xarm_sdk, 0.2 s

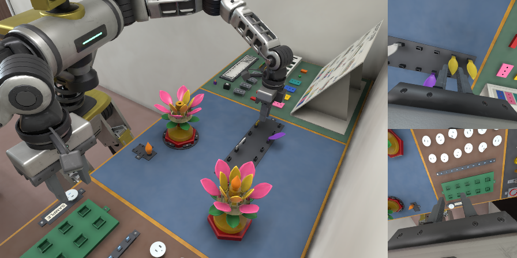R 300 -330 237, 0 0 -100, -21 -98 0, 38. L 552 232 65, -2 0 -100, 21 98 0, 22. Base. Camera 607 -522 633, -28 69 -66, 92 39 1
right.set_servo_cartesian([299.7, -329.8, 236.9, -180.0, 0.1, -12.2])
right.set_gripper_position(297)
left.set_servo_cartesian([551.8, 232.3, 64.9, -179.8, -0.9, 168.0])
left.set_gripper_position(168)
base.move(0.0, 0.0, 0.0)

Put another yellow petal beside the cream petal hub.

right.set_servo_cartesian([299.9, -329.8, 236.8, -180.0, 0.1, -12.2])
left.set_servo_cartesian([551.8, 232.6, 63.5, -179.7, -0.8, 167.9])
left.set_gripper_position(128)
